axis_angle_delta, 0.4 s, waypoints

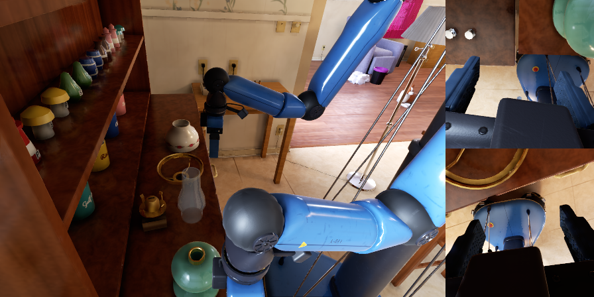R 518 -162 121, 0 0 -100, 0 -100 0, 94. L 472 332 122, 0 0 -100, 0 -100 0, 94. Base. Camera 527 531 586, -5 -82 -57, -100 2 6

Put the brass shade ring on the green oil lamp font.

right position: -0.1 0.1 0.0; rotation: -0.87 -0.44 -0.22 0.1
left position: -0.1 0.1 0.0
base: 5.0 -1.7 7.4
